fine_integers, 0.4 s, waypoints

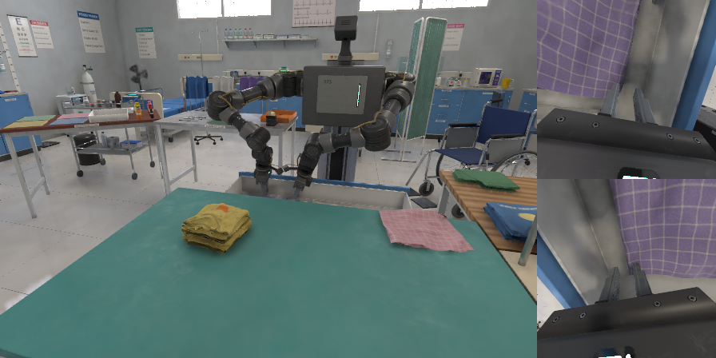R 319 -307 691, -22 0 -98, 98 0 -22, 23. L 319 -159 691, -21 -30 -93, -98 3 21, 26. Base. Camera 1576 63 1277, -89 -25 -37, -27 96 0
31945,-30671,69103,-21105,-21041,2318,2340,31914,-15933,69102,19572,-19561,870,2585,0,0,0

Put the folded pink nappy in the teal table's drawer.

33362,-30509,75109,-21394,-21332,1617,2640,33120,-14854,75259,19947,-19877,1351,3085,-18,0,-2
